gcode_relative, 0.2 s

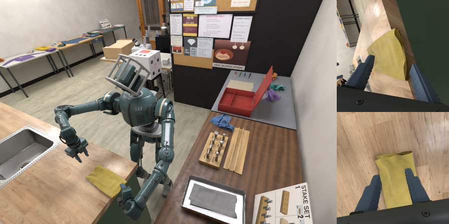R 458 -179 219, 0 0 -100, -99 14 0, 40. L 529 119 117, -48 -71 -51, 54 22 -82, 60. Base. Camera 847 568 1005, -74 -30 -61, -33 94 -7

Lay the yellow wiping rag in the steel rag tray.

T2 G91 G1 X-2.7 Y-2.3 Z-9.5 A-2.7 B5.2 C5.1 S60.1
